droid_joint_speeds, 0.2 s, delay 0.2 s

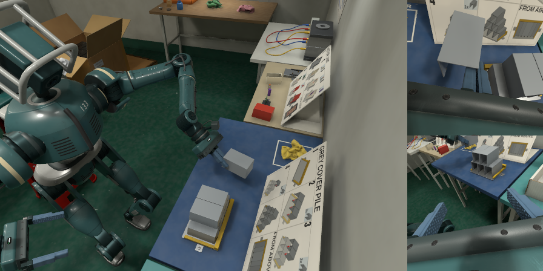R joints -32 51 47 137 -64 63 -42, 328 -252 201, 49 80 -35, 86 -52 1, 110. L joints 101 54 -108 113 -139 54 74, 585 219 148, 79 -6 -61, -8 -100 -1, 2. Torso joints 304. Base. Camera 823 -278 826, -39 60 -70, 86 52 -4

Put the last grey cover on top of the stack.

[0.00, 0.00, 0.00, 0.00, 0.00, 0.00, 0.00, 0.00, 0.09, -0.83, 0.06, -0.18, 0.16, 0.67, 0.63, 1.00, 0.001, 0.000, 0.000, 0.00]
